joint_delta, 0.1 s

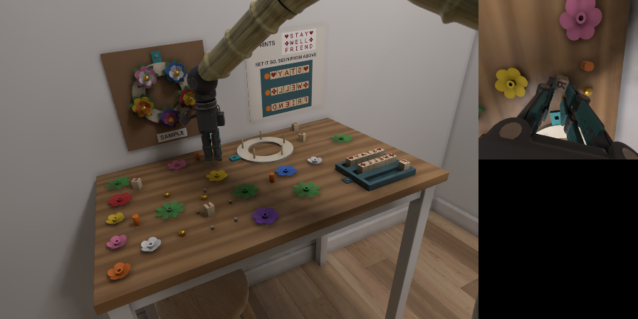R joints 120 -10 16 65 -11 -55 146, 911 37 817, -1 0 -100, 84 -54 -1, 19. Torso joints 529. Base. Camera 123 391 1235, 77 -44 -46, -53 -84 -9

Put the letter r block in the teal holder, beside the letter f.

R508500501503502496500492 B500500500
